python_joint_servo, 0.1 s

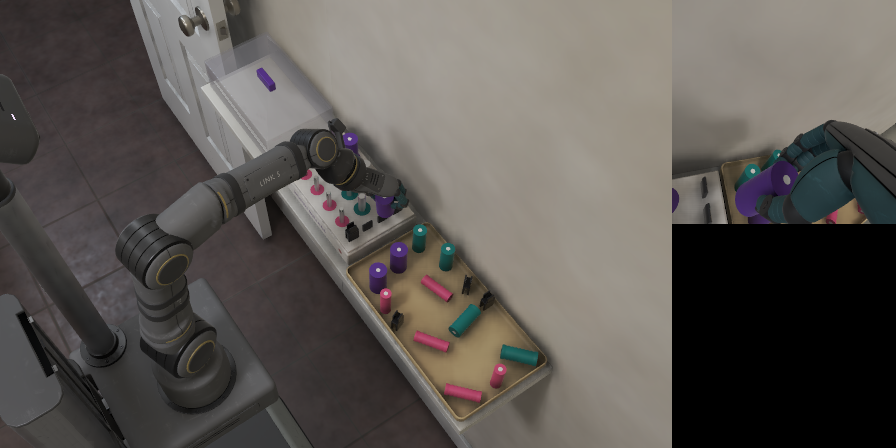R joints -18 -2 -8 106 -34 51 83, 502 13 181, 20 16 -97, 62 -78 0, 27, tips 13 19 104, 18 58 105, 3 59 105. Torso joints 478. Base. Camera 12 -651 1347, 28 48 -83, 83 -56 -4
arm.servo_j([-0.321, -0.033, -0.144, 1.846, -0.597, 0.883, 1.446])
arm.gripper.move(0.027)
arm.move_thumb(0.013, 0.019, 0.104)
arm.move_index(0.018, 0.058, 0.105)
arm.move_middle(0.003, 0.059, 0.105)
torso.move(0.478)
base.move(0.000, 0.000, 0.000)

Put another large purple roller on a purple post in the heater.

arm.servo_j([-0.387, 0.053, -0.073, 1.716, -0.553, 0.900, 1.375])
arm.gripper.move(0.012)
arm.move_thumb(0.014, 0.031, 0.101)
arm.move_index(0.017, 0.051, 0.103)
arm.move_middle(0.004, 0.054, 0.103)
